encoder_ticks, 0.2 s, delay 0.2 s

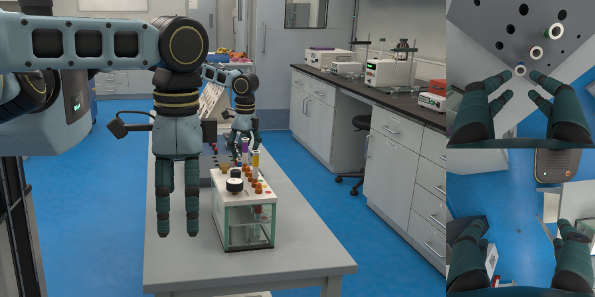R joints 22 109 -15 124 -71 87 117, 350 -383 279, 0 0 -100, 0 100 0, 112, tips 19 -66 131, 19 66 131, -19 66 131, -19 -66 131. L joints 85 54 -99 83 89 -76 -106, 525 319 107, 0 0 -100, 71 70 0, 26, tips 19 21 131, 19 -21 131, -19 -20 131, -19 21 131. Torso joints 731. Base. Camera 375 -918 540, 6 95 -32, 100 -7 0
2304,3286,1878,3456,1243,3041,3381,112,19,-66,131,19,66,131,-19,66,131,-19,-66,131,3017,2665,918,2997,3059,1180,846,26,19,21,131,19,-21,131,-19,-20,131,-19,21,131,731,0,0,2048

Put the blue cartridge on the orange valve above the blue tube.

2304,3286,1877,3456,1242,3040,3382,112,19,-66,131,19,66,131,-19,66,131,-19,-66,131,3008,2664,918,2994,3054,1188,848,26,19,21,131,19,-22,131,-19,-20,131,-19,20,131,731,0,0,2048
